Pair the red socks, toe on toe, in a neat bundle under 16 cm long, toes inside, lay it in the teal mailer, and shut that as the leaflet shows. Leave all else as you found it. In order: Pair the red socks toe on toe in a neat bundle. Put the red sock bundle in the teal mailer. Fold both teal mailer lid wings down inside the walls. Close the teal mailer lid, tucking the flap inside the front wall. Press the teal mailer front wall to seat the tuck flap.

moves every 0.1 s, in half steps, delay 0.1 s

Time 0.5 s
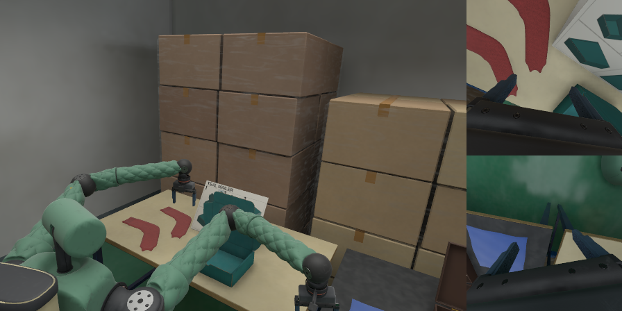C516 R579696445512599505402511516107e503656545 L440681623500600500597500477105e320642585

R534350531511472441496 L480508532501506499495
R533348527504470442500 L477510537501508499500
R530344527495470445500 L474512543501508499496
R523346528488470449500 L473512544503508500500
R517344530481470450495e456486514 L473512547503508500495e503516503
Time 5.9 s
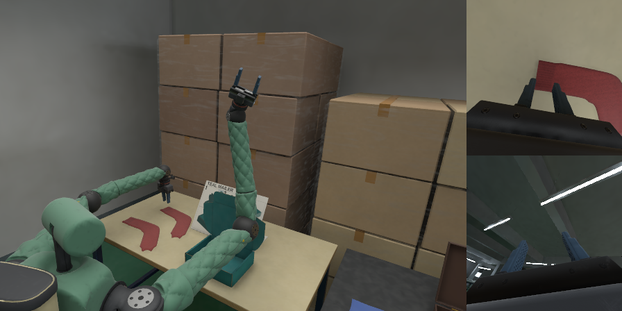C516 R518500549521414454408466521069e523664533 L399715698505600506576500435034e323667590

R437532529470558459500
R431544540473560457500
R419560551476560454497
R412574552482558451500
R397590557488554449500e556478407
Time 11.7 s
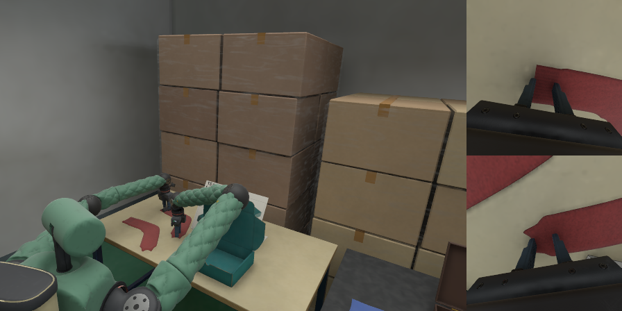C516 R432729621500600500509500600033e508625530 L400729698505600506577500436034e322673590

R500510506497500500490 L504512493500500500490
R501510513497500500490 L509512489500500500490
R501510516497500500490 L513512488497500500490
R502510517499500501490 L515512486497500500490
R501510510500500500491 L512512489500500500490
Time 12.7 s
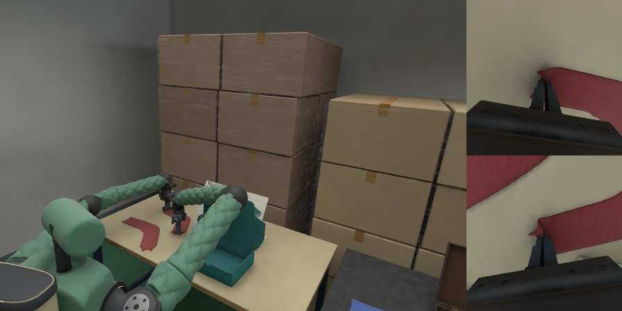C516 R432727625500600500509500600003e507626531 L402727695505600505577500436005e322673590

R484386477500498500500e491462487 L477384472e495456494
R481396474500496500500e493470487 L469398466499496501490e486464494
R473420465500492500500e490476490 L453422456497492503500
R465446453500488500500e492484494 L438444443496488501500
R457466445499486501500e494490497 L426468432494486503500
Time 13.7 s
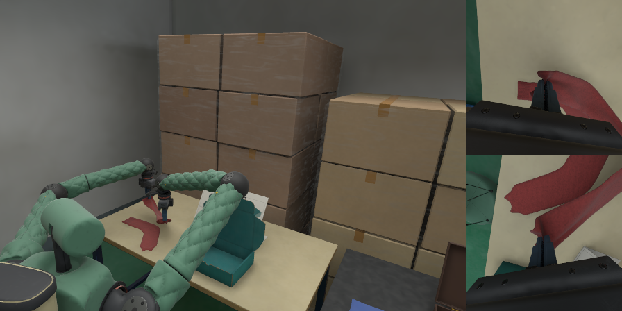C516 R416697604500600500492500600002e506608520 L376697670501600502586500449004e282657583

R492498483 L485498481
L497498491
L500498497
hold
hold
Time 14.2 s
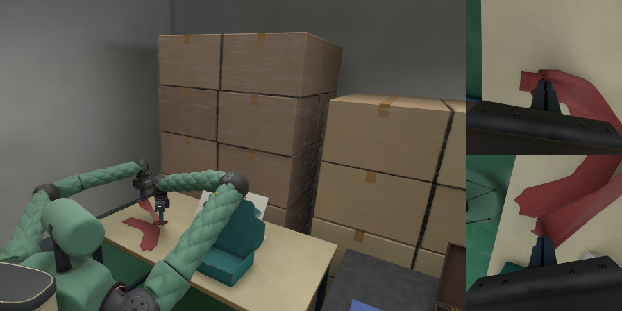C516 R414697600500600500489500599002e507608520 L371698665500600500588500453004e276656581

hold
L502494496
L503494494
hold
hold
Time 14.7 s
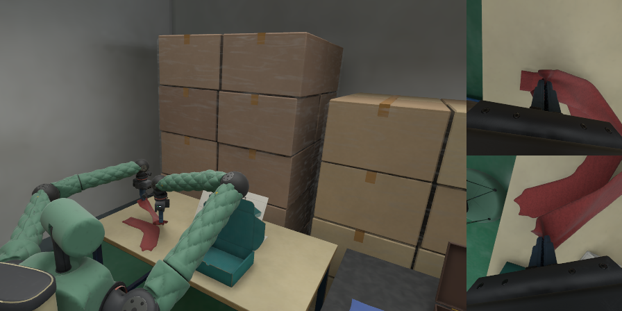C516 R413697600500600500489500599002e507608520 L371697665500600500588500453004e276656581

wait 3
R489514491e484508518 L490512490
R478532482 L478530482
R466548475 L466548475
R464554473 L466552475
R467558473 L466556475
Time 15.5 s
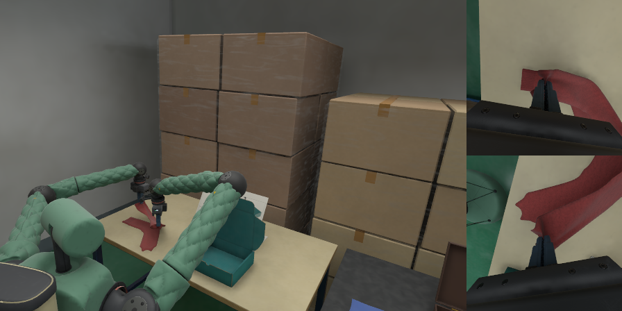C516 R409703598500600500489500599002e504609522 L367703662500600500588500453004e270659579

R471560475500498500500e473526536 L470558473e472532493
R471562475 L471560475e475530493
R471558478 L473560476
R478552482 L478554482
R486544488 L485542487
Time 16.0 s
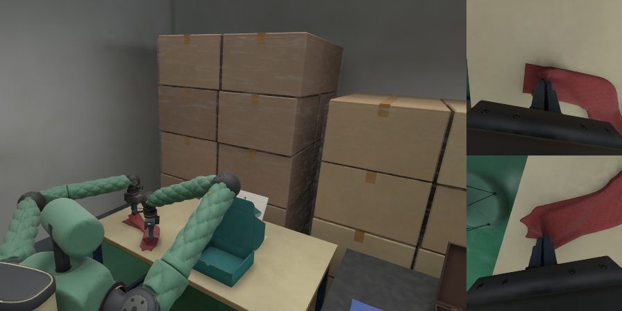C516 R401719592500600500488500599002e498612529 L358719656500600500588500453004e260666576

R490534490 L490532490
R493528490500500500515 L493526493500500500513
R498514486 L490512498
R501504483500500500532 L486504502500500500530
R504498480 L484498507
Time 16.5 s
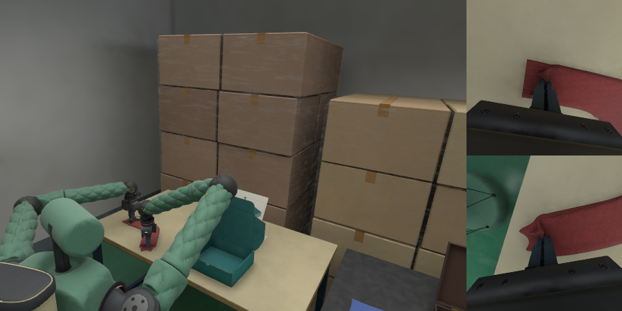C516 R398728590500600500488500599003e496616532 L355728654500600500588500453004e256671574

R502500482 L486500508
R502500487 L491498505
L497498500
hold
hold
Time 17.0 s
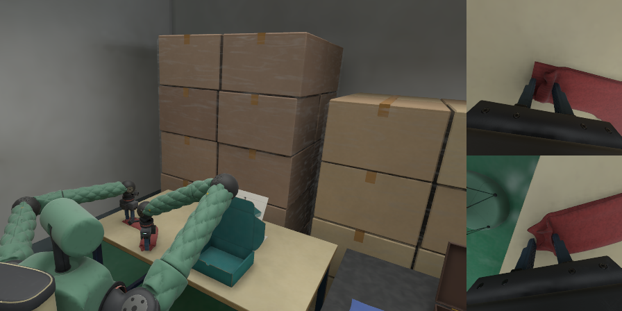C516 R398728586500600500488500599034e497615531 L352728656501600500588500453033e255671574

hold
hold
R502474496e497496500 L500480497e514492506
R503446497e500484489 L503460497
R504412496e508476479 L510442490500502500500
R512396492500502500500e515472469 L519438485500506500504
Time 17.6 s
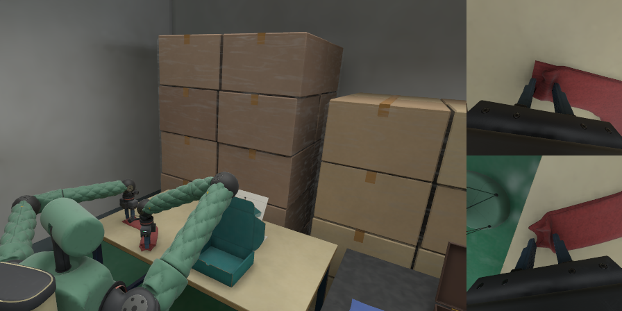C516 R399723586500600500488500599034e497612529 L352725656501600500588500453034e255669573

R536398480500506500500e534470455 L531442477500512500500
R563410465500508500500e556476440 L542450469501516501507
R592436449500512500500e578486428 L555466462501522501500
R610458442500514500500e588496421 L565480456500524500504
R620470438500516500500e594504413 L570488452500526500500
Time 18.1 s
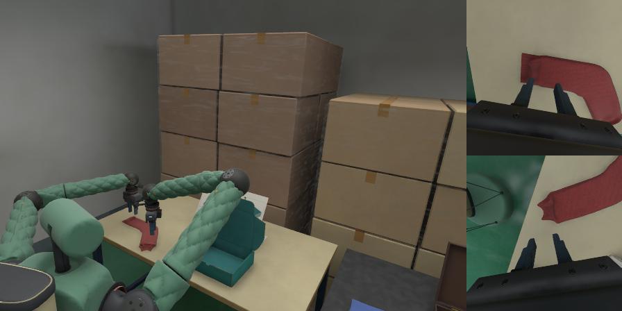C516 R407702581500600500492500600034e510603513 L359713651500600501584500445041e259663575

R617472438500514500500e591512410 L567490451500526500503
R617472435499516499500e590516403 L568490450500528500500
R617470435499516499500e587524400 L568490450500528500503
R621470434499516499500e585532394 L570496452500526500500
R618472436499514499500 L564504454499524501503
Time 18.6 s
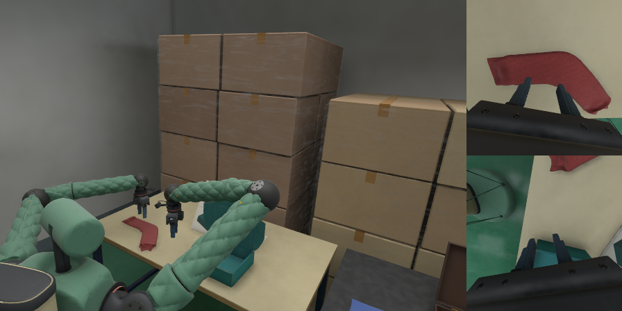C516 R441694564500600500507500600034e535605485 L378710638500600501566500425051e266662578

R611476440499514499500e585572410 L555510460497522500500
R598476447499514499500e575576422 L548514466499522499500
R577482459499510499500e552556438 L536516474500516500500
R549486473499506499500e527530461 L525514480500512500500
R520492487e507512490 L509504489
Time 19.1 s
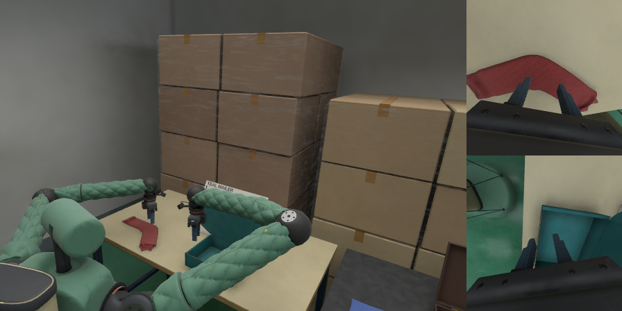C516 R467688550500600500519500598034e555619460 L393713628500600500550500414054e275663582

hold
hold
L499498499
hold
hold
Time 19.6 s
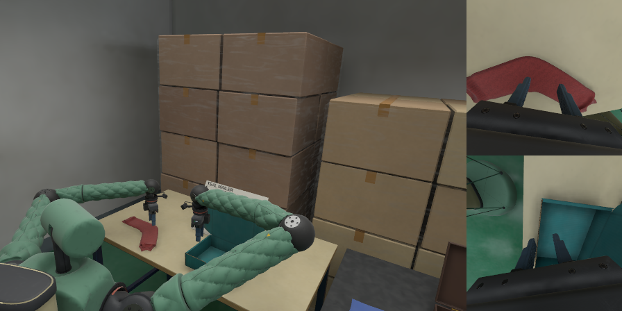C516 R470687549500600499520501598034e556621457 L394714627500600500548500412054e276663582

L496498498
L494498500
hold
hold
hold
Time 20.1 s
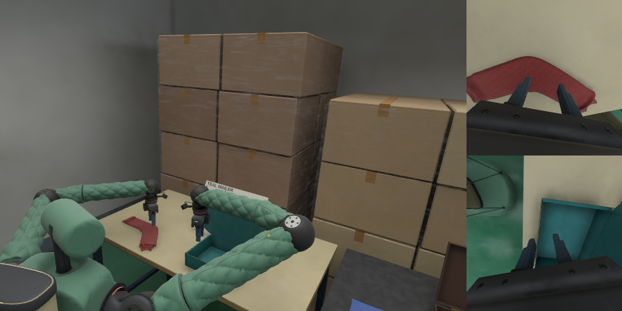C516 R470687548500600499520501598034e556621457 L394715627500600500548500412054e276663582

L494516500
L489536500
L487546498500498500500
L490544498e500524503
L494538497e503518503
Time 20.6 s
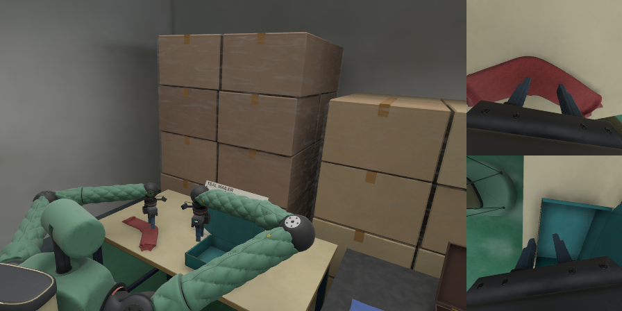C516 R470687549500600499520501598034e556621457 L393721627500600500549500413054e274667582

L499530499
L499526499
L499522499501500499460
L497512497501500499490
L497510497500500500490
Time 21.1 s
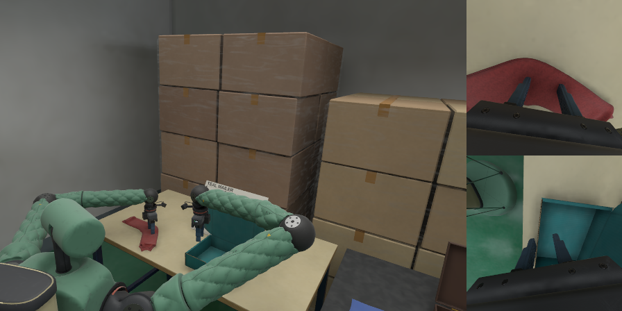C516 R470687548500600499520501598034e556621457 L392728627500600500549500413054e274670582

L497510500499500501490
L497510500500500500490
L499510499500500500490
L497510497500500500493
L497510497499500499493
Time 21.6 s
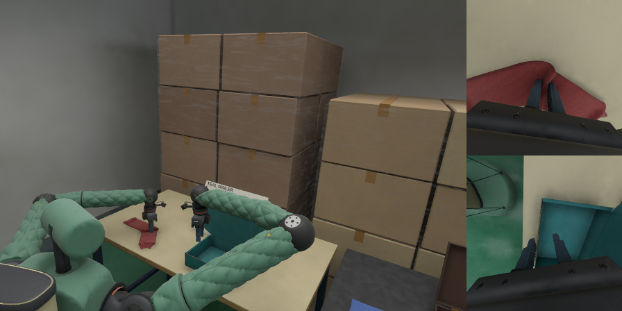C516 R470687548500600499520501598034e556621457 L392728627500600501549500413014e274670582

L497510497499500499493
hold
hold
hold
hold
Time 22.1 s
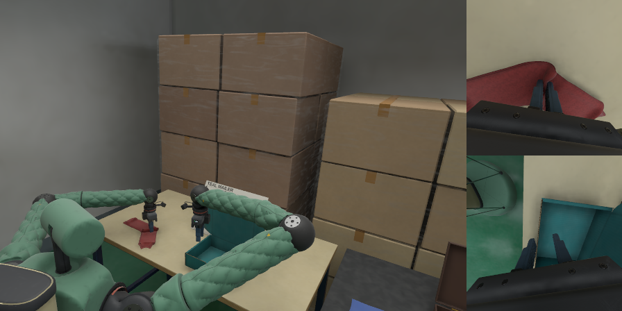C516 R470687548500600499520501598034e556621457 L392728627501600500549500413007e274670582

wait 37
R500494500500502500500 L499506499
R511478500500504500500 L499488499500500500500
R530460500500506500500e513522491 L497462497501500499500
R567460490500508500500e531552469 L499436496503500494500
R601470480500512500500 L499420496504500493500
R621480472500514500500 L500414494506500492500e495468494
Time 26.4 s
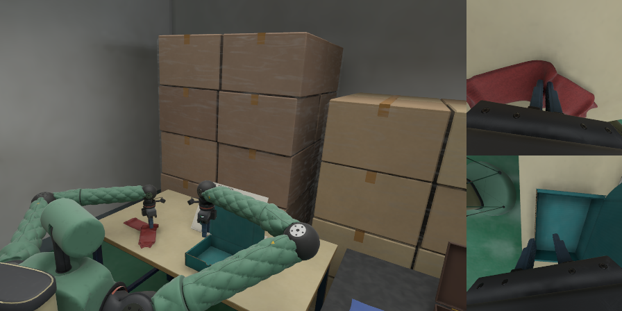C516 R477682549500600499524501597034e560626452 L392722627502600501549500413007e273668581

R628486471501516499500 L502412493505500490500
R633488472500516497500e529568432 L502410490506500486500
R634488474499516499500e524564434 L503412489508500485500
R631488474499514499500e518560443 L505410485509500483500
R631488471500514497500e515560448 L508408482511500482500
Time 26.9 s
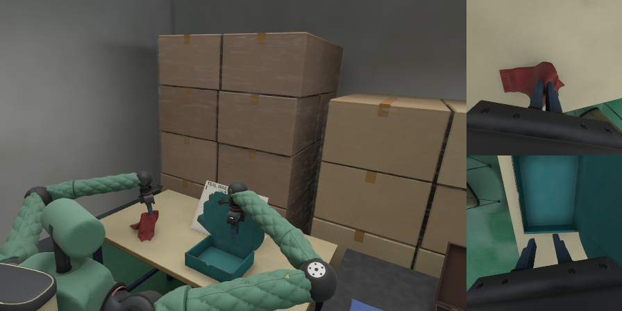C516 R514678541499600500538501593034e569645432 L393698625513599508549500413007e268659578

R631488471500516497500e510552455 L508408479509500481500
R630488472499516499500e510556464 L508410479509500481500
R625488473499514499500 L509412481511500479500
R614490476499512499500 L508418482511500482500
R581490482500510497500 L505434485509500486500
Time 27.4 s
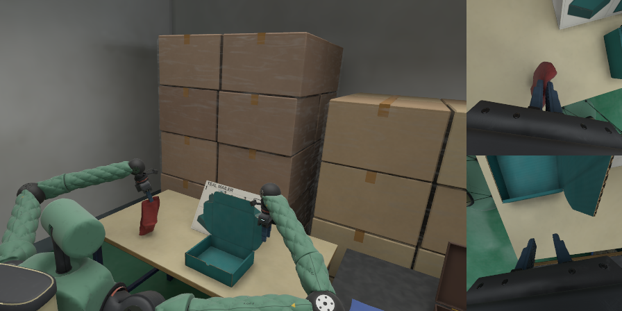C516 R547676535499600499549501587034e572661419 L396675620530594517549500413007e263653575

R554490488 L500450489506500489500
R524492494500502497500 L500472494
hold
hold
hold
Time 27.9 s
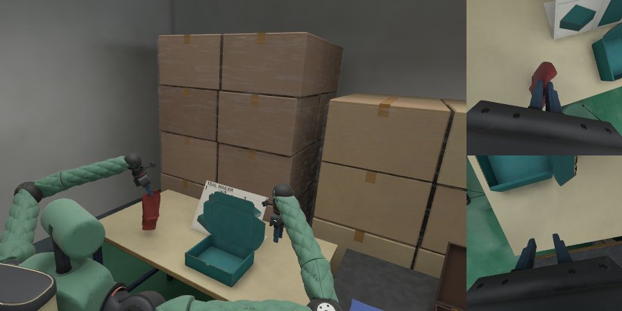C516 R558675533500600500553500585034e572665416 L397667619535591520550500413007e261652573

hold
hold
L497498497
R494496500 L497498497
hold
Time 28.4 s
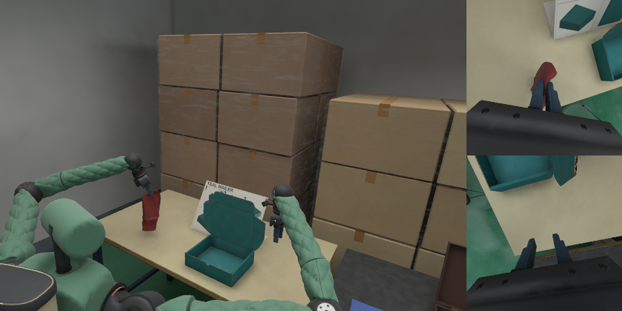C516 R558675532500600500553500585034e572665416 L397667619535591520549500413007e261652574

hold
hold
hold
hold
L491518508e500510503
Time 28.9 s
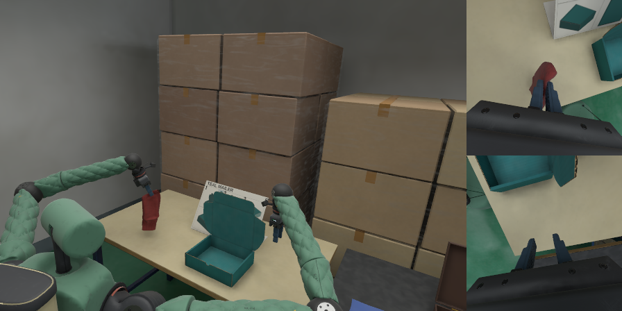C516 R557675533500600500553500585034e572665416 L397667619535591520550500413007e261652573

L485542519e494522503
L479558530e493534504
L478562535e493538504
L475556540e491536503
L472554543e491536503
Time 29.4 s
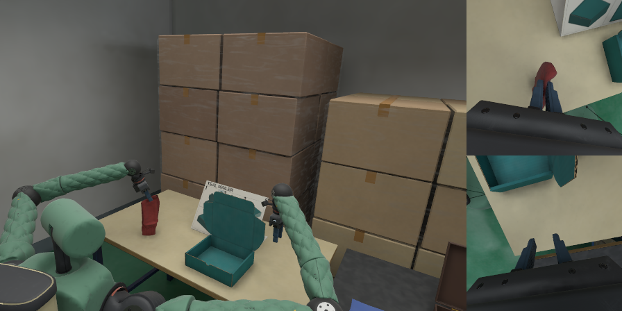C516 R557675533500600500553500585034e572665416 L394678624535591520549500413007e258657573

L470548547e494532503
L467546550
L468544551
L468542551
L468544551
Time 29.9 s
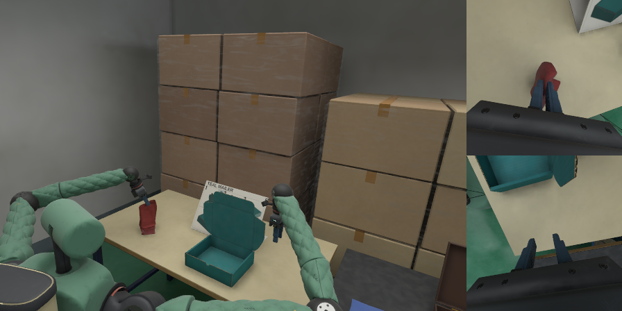C516 R557675533500600500553500585034e572665416 L387691637535591520549500413007e255664573

L469542548
L478544535503500506500
L490540515507500513500e517502509
L508532485511498520500
L520522460512498524500
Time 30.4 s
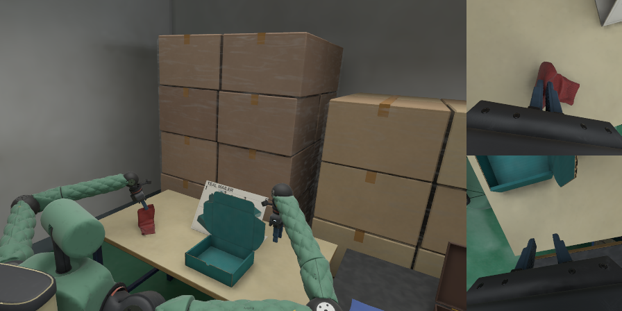C516 R557675533500600500553500585034e572665416 L381704647530593522549505413007e254669573

L527516447510498526500
L525518447512496527500
L523522451515496527500
L521526455515496527500
L520530463518496525500
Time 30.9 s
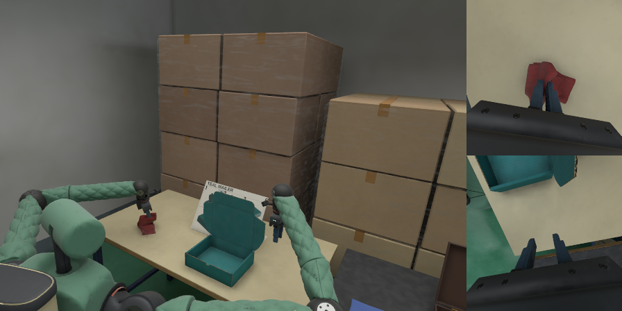C516 R557675533500600500553500585034e572665416 L388710635507594533548526416007e262663576

L515532469520496525500e550484519
L512536469522496523500
L512534469522496523500
L512534472519496520500
L512526478516496518523
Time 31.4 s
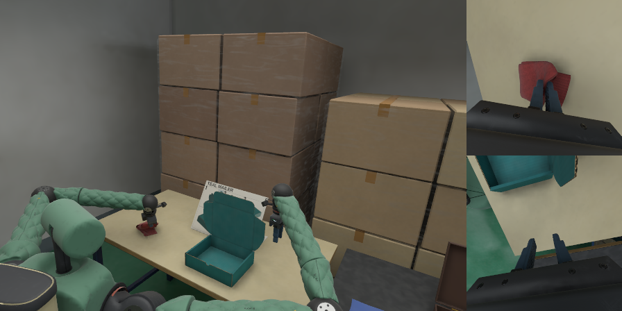C516 R557675533500600500553500585034e572665416 L392719627486586549543550425007e274659581

L505516485510498510500
hold
hold
L497496500500500500500
hold
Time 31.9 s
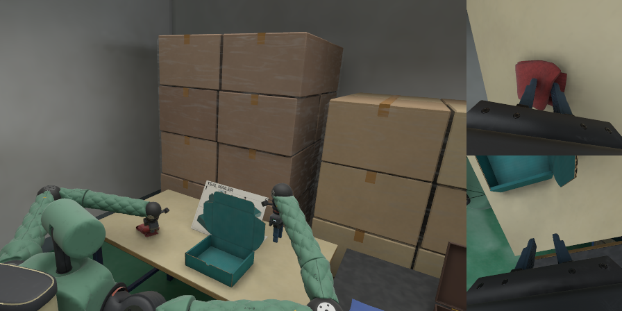C516 R557675533500600500553500585034e572665416 L393723625480582554540557429030e280659582

hold
hold
hold
L503476489494498500503
L509454478486496499510e518480502
L517432468477498499500
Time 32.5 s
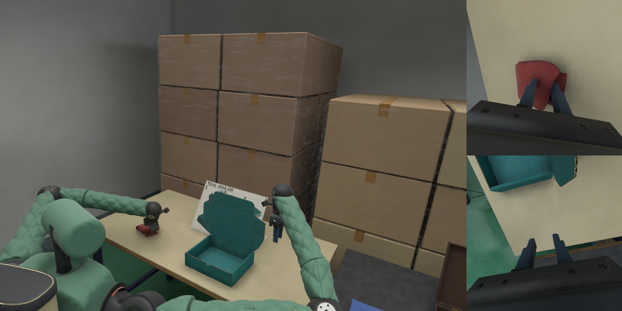C516 R557675533500600500553500585034e572665416 L394721624480582553541556428030e280658583

L517426465472504499521
L509440478470522500500
L496466498474540502531
L487488515476556503500
L482500522477564505511e476514495
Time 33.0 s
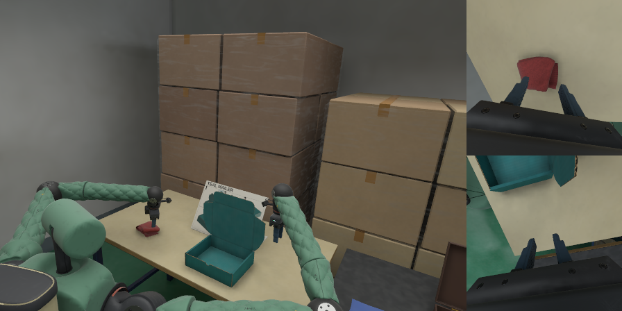C516 R557675533500600500553500585034e572665416 L397708618483591537533540415061e280653581

L482506525479566506500
L482504522480566505512
L479506522480566505500
L478506523479568503511
L478506523479568503500e497520503
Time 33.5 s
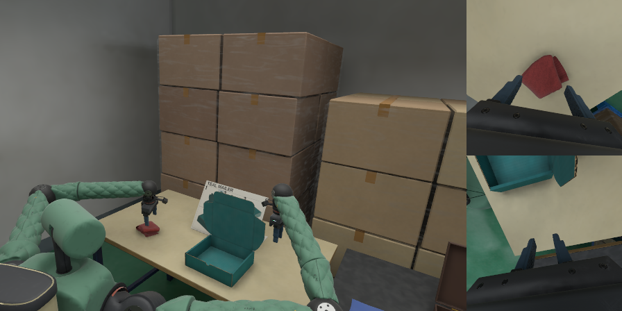C516 R557675533500600500553500585034e572665416 L393709625497598522473520406085e272658580

L478504523480566505510
L478504520481562504500
L481504518481556504504
L484502515487544504500
L491500508491530503500
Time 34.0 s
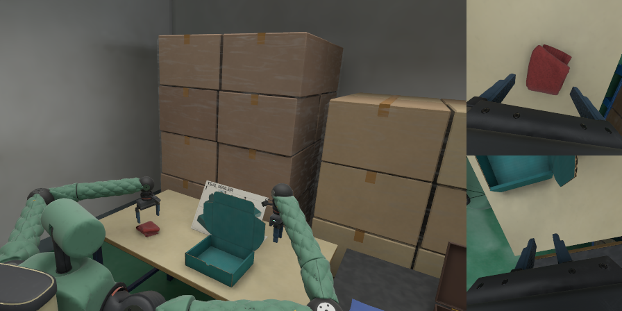C516 R557675533500600500553500585034e572665416 L388710631501600504426503433110e270662580

L493498501496514501500
hold
hold
hold
L502512490501488499500e508502503
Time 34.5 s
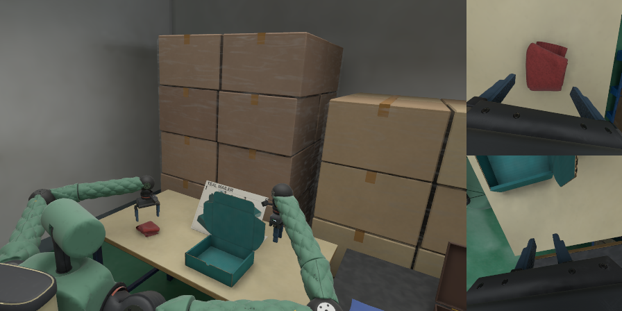C516 R557675533500600500553500585034e572665416 L386711632500600499417499444110e271663580

L505528482501478499500
L504546480500478500500
L501558486500486500500
L499556493500492500500
L499546496
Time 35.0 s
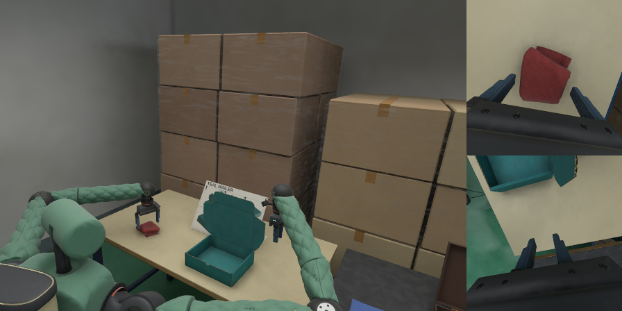C516 R557675533500600500553500585034e572665416 L387720629500600500425500434110e270666580

L500534497
L499526499e510510505
L499514499e510508505
Le510508505
hold
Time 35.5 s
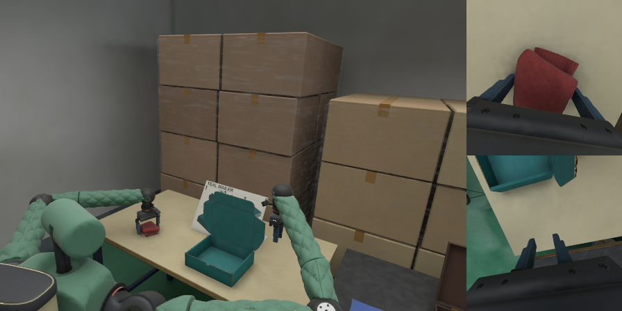C516 R557675533500600500553500585034e572665416 L388729629500600500426500432110e270670581

L497498497500500500460
L497498497500500500460
L499498499500500500460
L497496500500500500460
L497496500500500500490
L499496499500500500490
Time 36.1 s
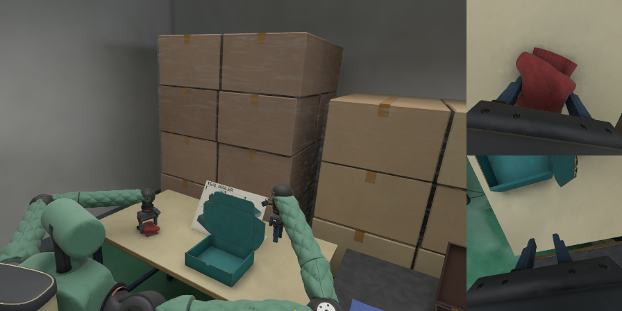C516 R557675533500600500553500585034e572665416 L388729629500600500426500432069e270671581

L499498499500500500490
L499498499500500500490
L496498498500500500490
L497498497500500500490
L499498499501500499490
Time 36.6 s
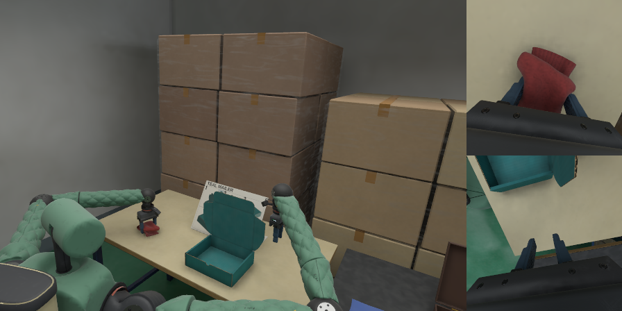C516 R557675533500600500553500585034e572665416 L388729629499600500426499432067e270671581

L499496499501500499490
L499496499500500500490
L499498499500500500490
L499498499500500500490
L496498498500500500490
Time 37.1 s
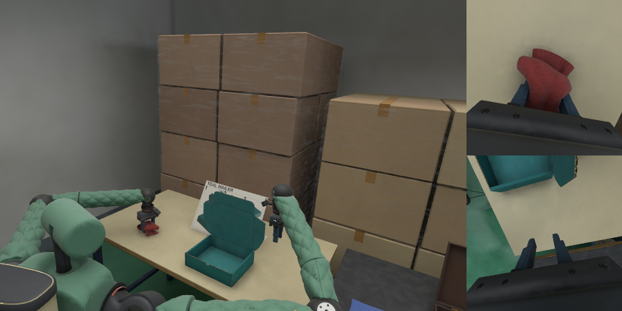C516 R557675533500600500553500585034e572665416 L388729629500600500426500432047e270671581

L497496500500500500496
hold
L499498499500500500495
hold
L499494499
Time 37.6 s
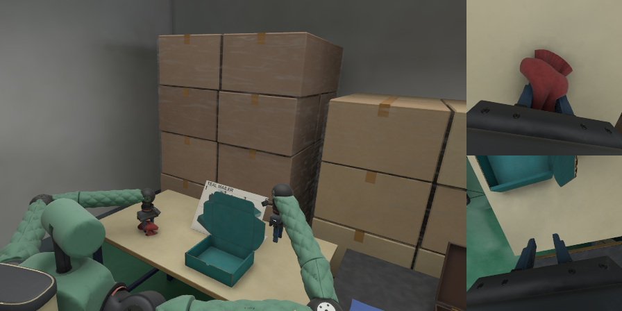C516 R557675533500600500553500585034e572665416 L388729629500600500426500432034e270671581

L499474499
L499450499e510480502
L497422497e511464500
L497402497e510460499
L493392490e504458496
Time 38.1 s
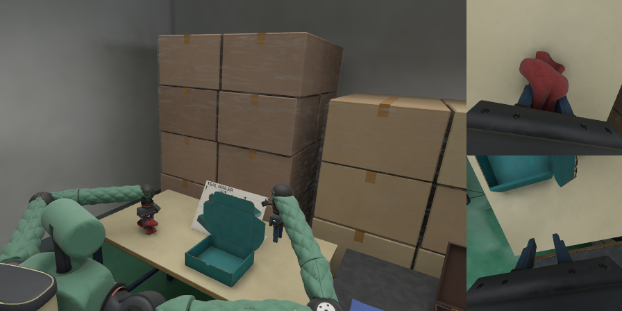C516 R557675533500600500553500585034e572665416 L388723629499600500426499432033e270666580

L487398480e500462494
L472416458e479470487
L464434444e467478482
L464456449e468486483
L474474464
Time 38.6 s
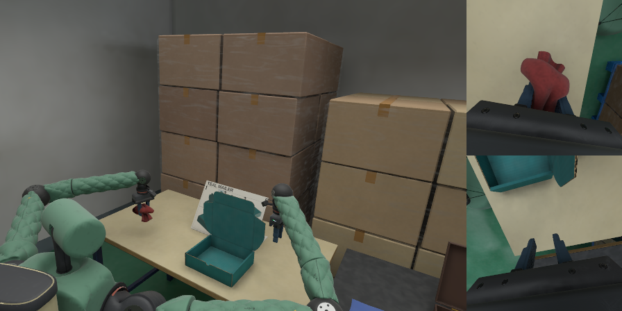C516 R557675533500600500553500585034e572665416 L383698621500600500426500432033e265656576

L487488480
L495494491
hold
hold
hold
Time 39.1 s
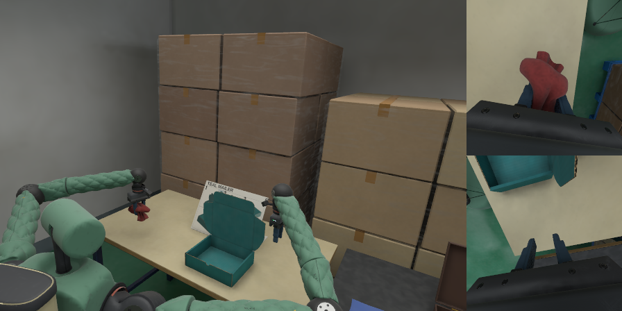C516 R557675533500600500553500585034e572665416 L380695616499600500426499432033e262655575

hold
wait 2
B499500500
B497500500
B495499500
B494499500
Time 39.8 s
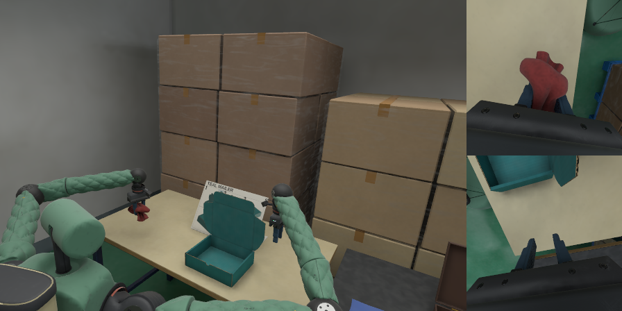C516 R557675532500600499553501585034e572665415 L380695616499600500426499432033e261655574

B493499500
B492499500
B491499500
B490499500
B489498500
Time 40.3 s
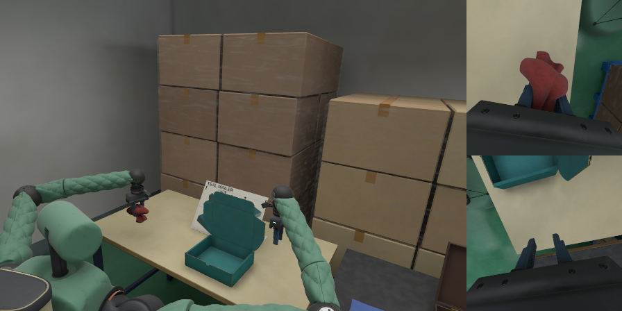C516 R557675528500600500553500585034e572665412 L380695612499600500426499432033e261655570

B489498500
B489499500
B489499500
B490498500
B490498500
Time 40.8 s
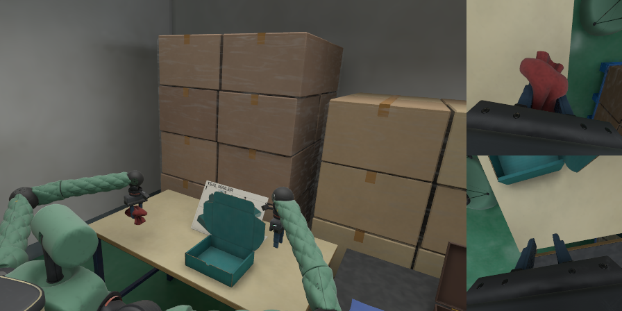C516 R556675523500600500553500585034e571665406 L379694606499600500426499432033e261655565

B491499500
B492499500
B493499500
B495499500
B496500500
